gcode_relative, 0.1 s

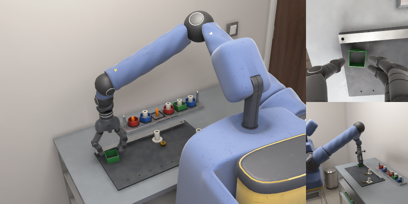R 679 265 870, 0 1 -100, -3 -100 -1, 65, tips 0 -44 177, 15 42 178, -15 43 178. Base. Camera -563 487 1822, 82 -29 -50, -36 -93 -6

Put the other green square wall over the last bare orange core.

G91 G1 X0.4 Y-0.1 Z-7.5 A-0.1 B0.0 C0.3 S57.0
M100 (thumb) 0.0 2.6 0.0
M100 (index) 0.0 -2.6 0.0
M100 (middle) 0.0 -2.7 0.0
